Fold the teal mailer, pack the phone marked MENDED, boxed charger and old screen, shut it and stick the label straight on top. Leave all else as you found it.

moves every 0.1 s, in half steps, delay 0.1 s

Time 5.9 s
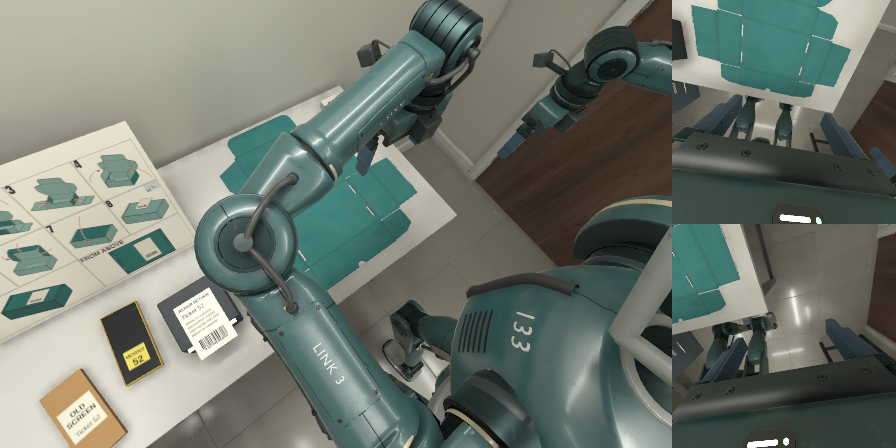C566 R615625363500600500581501559110e686571337 L536607334501600500581500559110e488570279

hold
hold
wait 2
L504502500500498496500
L515504500500494491500
L523506498498490486500e496502497
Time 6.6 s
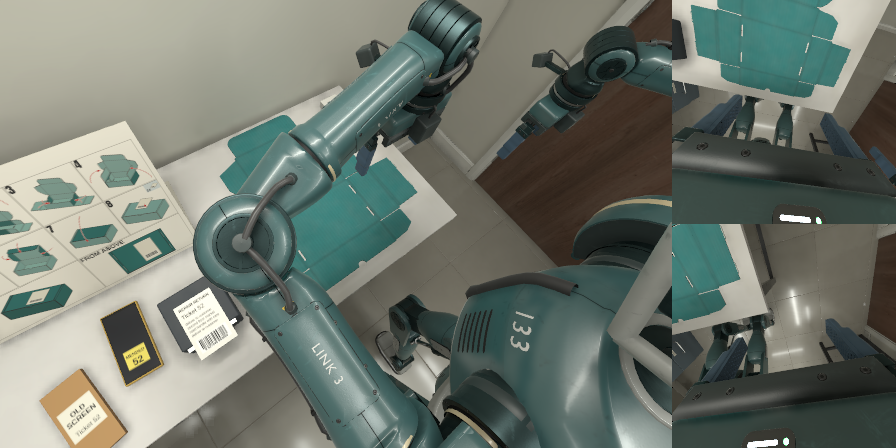C566 R615625363500600499581501559110e686571337 L536607335502600500580499560110e488570279

L534508497497486479500e496500497
L541506498496480473500e493502494
L551506496494476468500e490506493
L559502494491470462500e488510493
L566496496486464456500e488510493
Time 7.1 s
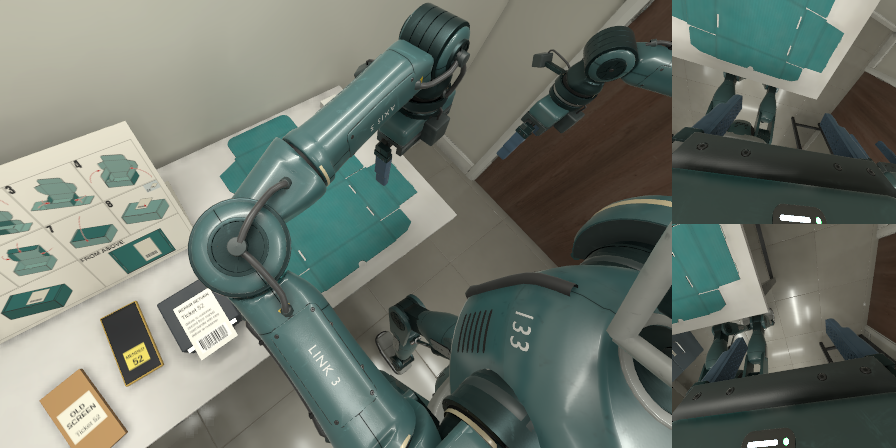C566 R615625363500600499581501559110e686571337 L546609334522598499569485571110e486571278

L571488496482460451500e488512493
L572478499475454447500e488512493
L572466502468448442500e484514490
L568456508460444437500e484514490
L561446518452440434500e483516488
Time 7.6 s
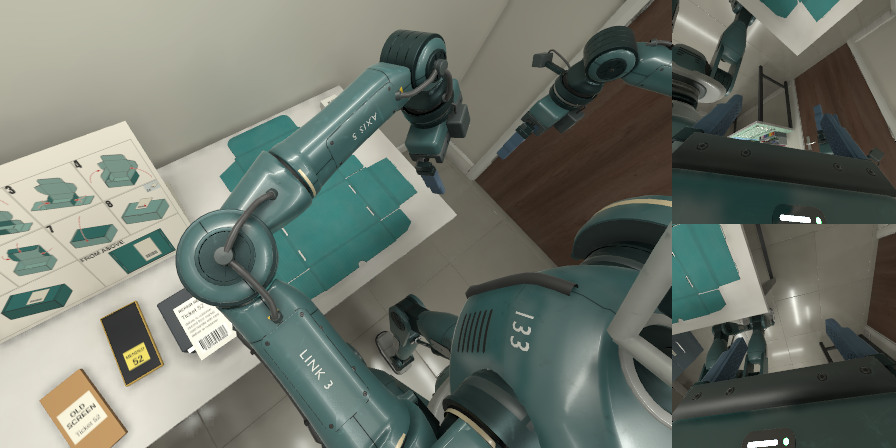C566 R615625363500600499581501559110e686571337 L564604333563577499526480594110e483574276

L549438530442436432500e483518488
L533432542432432430500e483520488
L515432555424432427500e482518484
L492438568418432424500e481518482
L469452581411432422500e481520482
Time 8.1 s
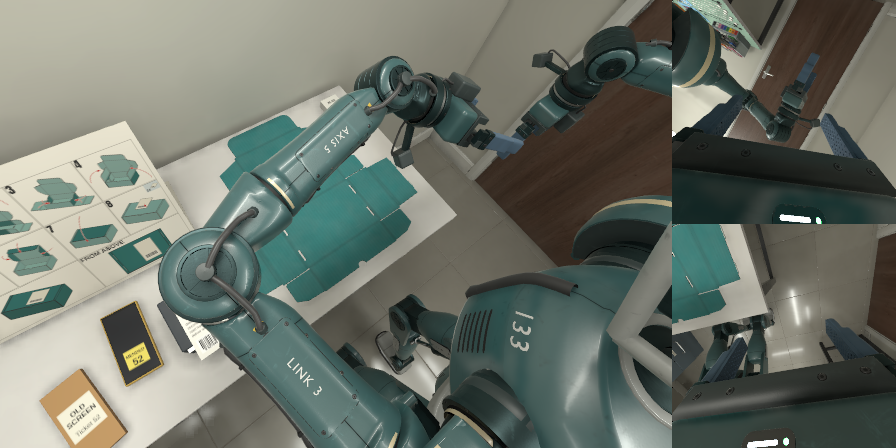C566 R615626363500600499581501559110e686571337 L575588342594530517472538588110e479578273

L446470587406432420500e480522481
L424494593402432418500e483520482
L405524590399432417500
L392552581399432417500
L385580565401430416500
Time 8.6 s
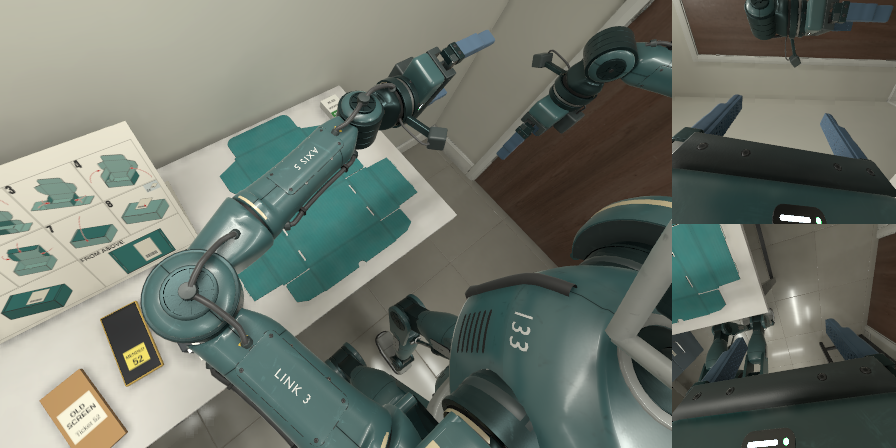C566 R615626363500600499581501559110e686572337 L559583365577500564495600506110e474583268

L380606545403428420500
L380626523406428422500e487514482
L386636498412426429500
L392638473418426437500
L401634449423426443500e487518477
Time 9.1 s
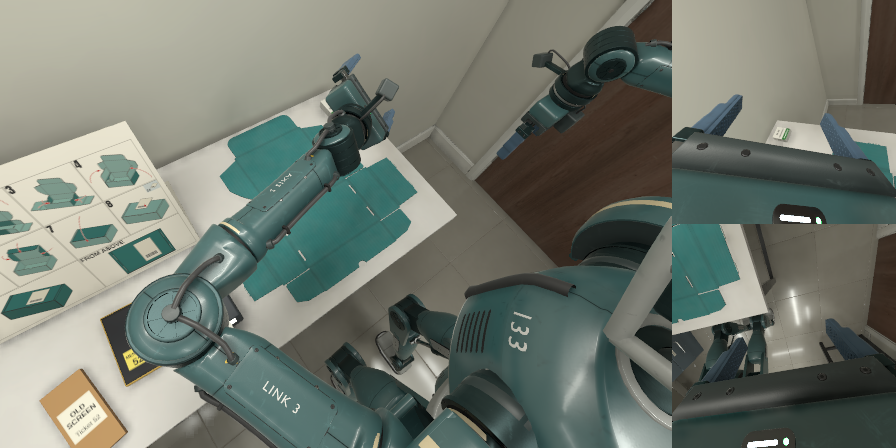C566 R615626363500600499581501559110e686572337 L529612374531531590574551457110e470588262

L413626432429428452500e489516481
L425614420436432462500e488510479
L434600411439438469500e492514482
L442582408444442475500
L452568407451446481500
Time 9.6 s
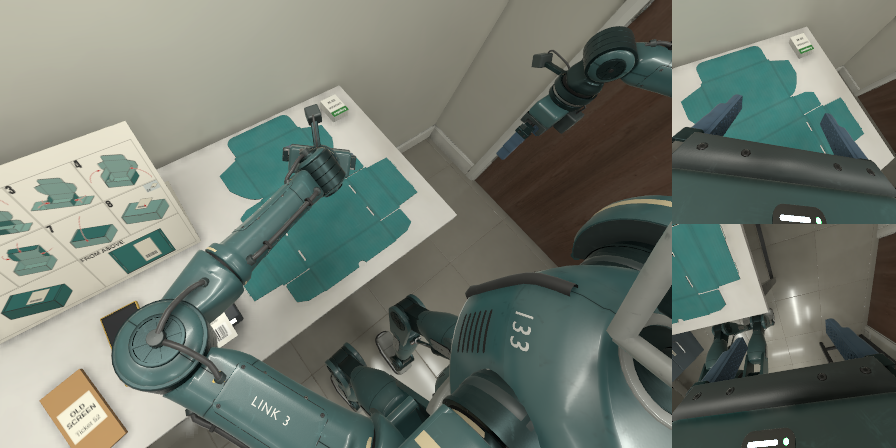C566 R615626363500600499581501559110e686571337 L507644356502576565600496501110e466593256

L460558410456452485500
L468542418459458488500
L474532426464464493500e494510487
L480524434469472495500e494510487
L485516445476476496500e495506489
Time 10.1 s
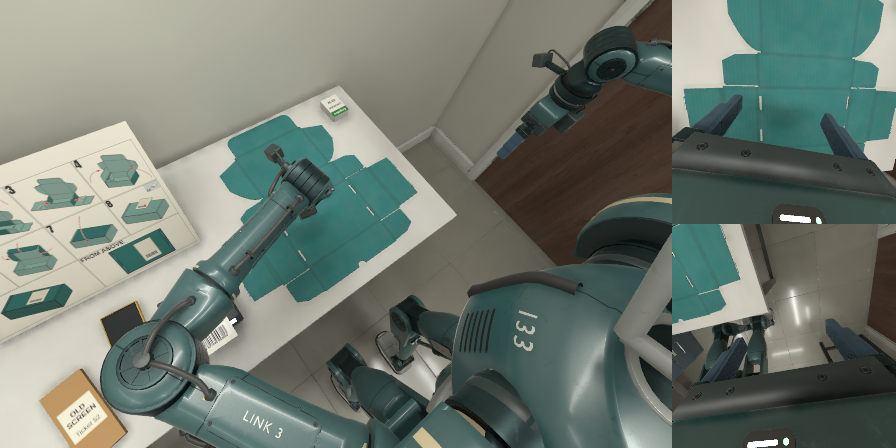C566 R615626363500600500581501559110e686571337 L497658333493595529589493545110e464595251

L489510457481482498500e498506492
L491510467484486499500
L494506478490490498500
L498504490496496500500
hold
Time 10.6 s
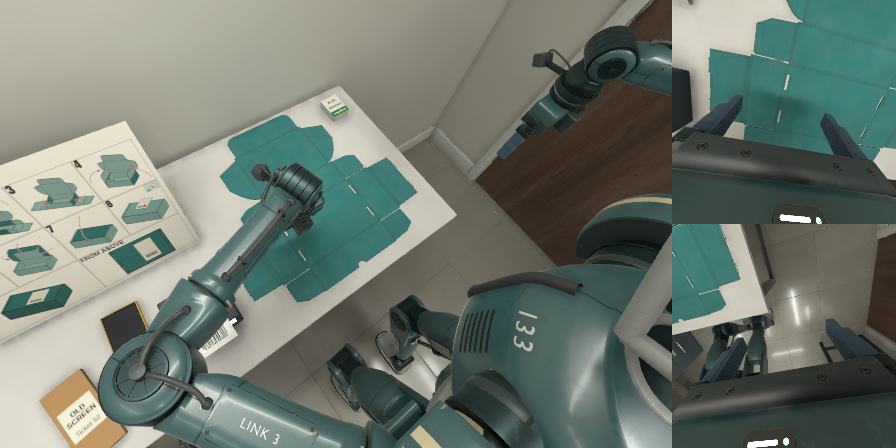C566 R615626363500600500581501559110e686571337 L494661322492599512580499560110e464597249

hold
hold
L500500500
R499504503499502503500
R501510506498506505500
R500514509495510509500e508526498
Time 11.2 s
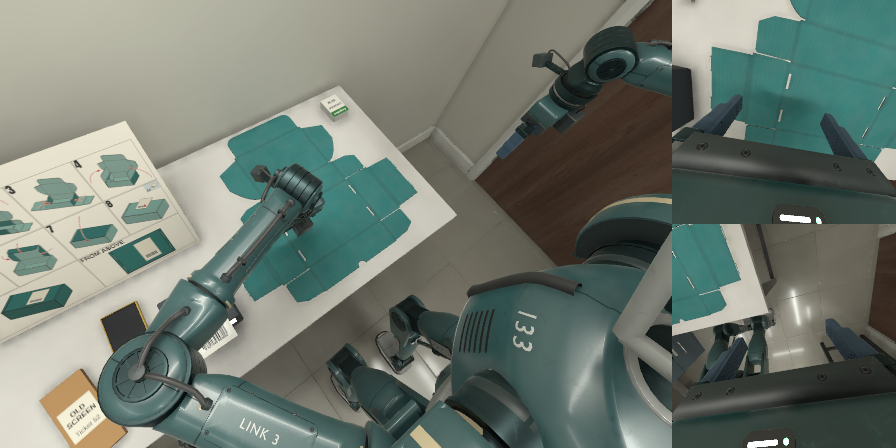C566 R615626363499600499581502558110e686571337 L494661322492599511580500560110e464597249

R497518512493512510500e507532501
R493524514493512512500e504544505
R489532514491514513500e506552504 L500500500
R481538516488514517500e500556509
R473542513485512516500e495568513
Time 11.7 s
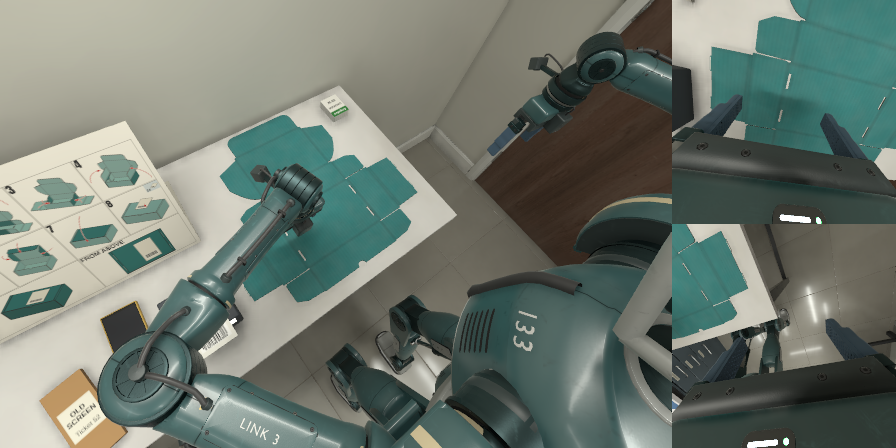C566 R613633366488599493587514548110e688582338 L494661322492599511580500560110e463597249

R461546511485510516500e485572520
R451552508485508516500e473572523
R436550505486506513500e462568531
R425550500485502511500e451562536
R413548494487498510500e439560540
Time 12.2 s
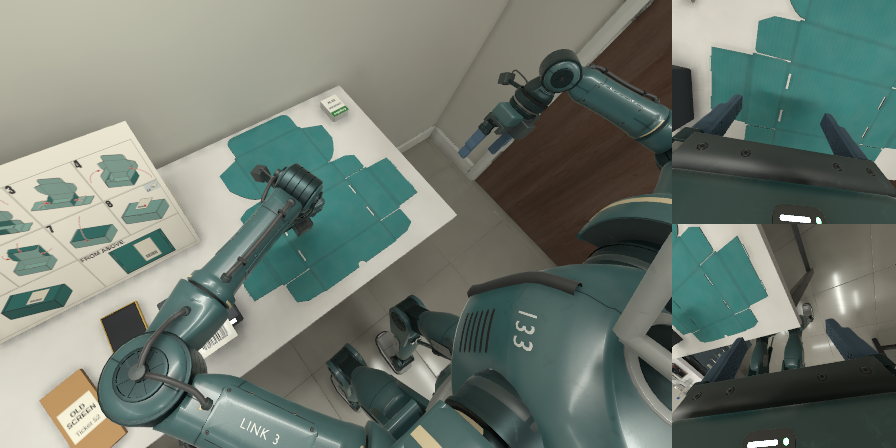C566 R598647368473594479587533537110e680603346 L494661322492599511580500560110e463597249

R406546489490492507500e429550542
R402540484494488501500e419540544
R399534481497486499500e411524546
R400530480500484496500e408510545
R407524480506484493500e407498541
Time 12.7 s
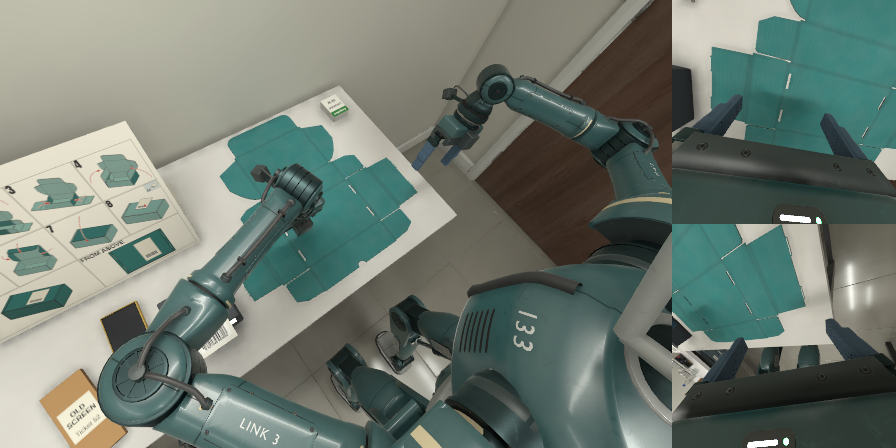C566 R575657364474592471582537543110e663612355 L494661322492599511580500560110e464597249

R414518481511484490500e406490535
R422514484515482489500e411476531
R431512490516482488500e411466526
R443508496519484489500e421462519
R452504500521486488500e429462513
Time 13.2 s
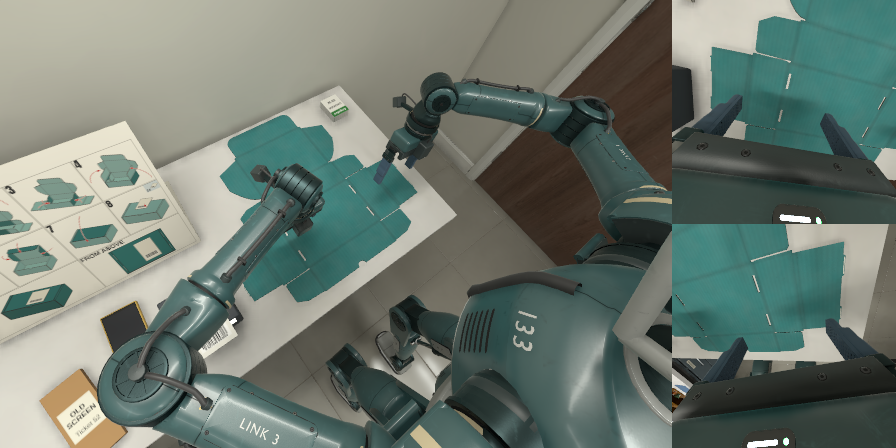C566 R554661360487597478577523560110e638608364 L494661322492599511580500560110e464597249

R460500505521488488500e438462509
R469498510520492491500e445462506
R475496512518494492500e457466502
R481496511516494492500e467474500
R486496509513494494500e473478499
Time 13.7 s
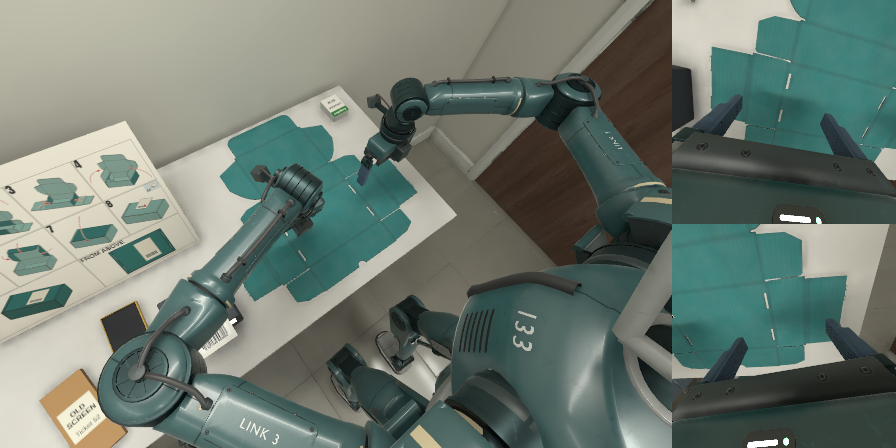C566 R544661362498600495572505569110e622598366 L494661322492599511580500560110e464597249

R494498505e487488500
Re496496500
R500500500500500500500
hold
hold
hold
